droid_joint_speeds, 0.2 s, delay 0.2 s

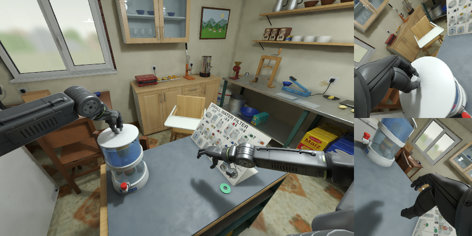R joints 104 94 -131 119 56 -13 22, 454 -348 157, 28 12 -95, 87 38 31, 61, tips 12 2 104, 20 76 106, 5 76 105, -8 34 56, -18 33 50. L joints 102 18 -94 75 82 -59 31, 630 -10 338, 1 0 -100, -86 51 -1, 9, tips 12 -27 104, 20 -48 105, 4 -50 106, -8 -36 47, -18 -35 43. Torso joints 796. Base. Head -26 32. Camera 135 -41 668, 76 -37 -53, -44 -90 0

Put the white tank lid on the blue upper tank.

[0.00, 0.00, 0.00, 0.00, 0.00, 0.00, 0.00, 0.25, 0.000, 0.000, 0.000, 0.000, 0.000, 0.000, 0.000, 0.000, 0.000, 0.000, 0.000, 0.000, 0.000, 0.000, 0.000, -0.04, 0.02, -0.02, 0.04, -0.06, 0.04, 0.04, 1.00, -0.007, 0.000, 0.004, 0.000, 0.000, 0.000, 0.000, 0.006, -0.004, 0.000, 0.000, 0.000, 0.000, 0.000, 0.000, 0.000, 0.000, 0.000, 0.00, 0.00, 0.00]
